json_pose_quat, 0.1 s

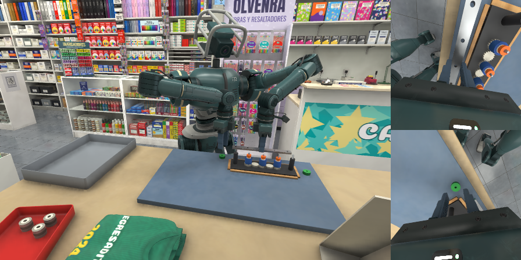R 320 -89 83, 1 0 -100, -58 81 -1, 36. L 390 62 75, -1 0 -100, 85 -52 -1, 22. Base. Camera 1043 -482 454, -88 32 -35, 34 94 1
{"right": {"position": [0.320, -0.089, 0.083], "rotation": [0.003, -0.306, 0.952, -0.002], "gripper": 0.036}, "left": {"position": [0.390, 0.062, 0.075], "rotation": [0.002, -0.873, -0.487, 0.002], "gripper": 0.022}, "base": [0.000, 0.000, 0.000]}

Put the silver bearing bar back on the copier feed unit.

{"left": {"position": [0.395, 0.059, 0.114], "rotation": [0.003, -0.873, -0.487, 0.002], "gripper": 0.000}}
